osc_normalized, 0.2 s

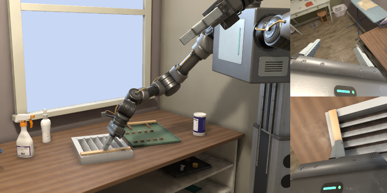R 617 -242 62, 51 8 -86, 16 -99 0, 0. L 473 497 610, 79 7 -61, -9 -97 -23, 110. Base. Camera 742 1266 630, -20 -96 -21, -98 20 1

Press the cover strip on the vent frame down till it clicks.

[-0.006, 0.002, -0.042, 0.000, 0.000, 0.000, 1.00, 0.000, 0.000, 0.000, 0.000, 0.000, 0.000, -1.00, 0.000, 0.000, 0.000]
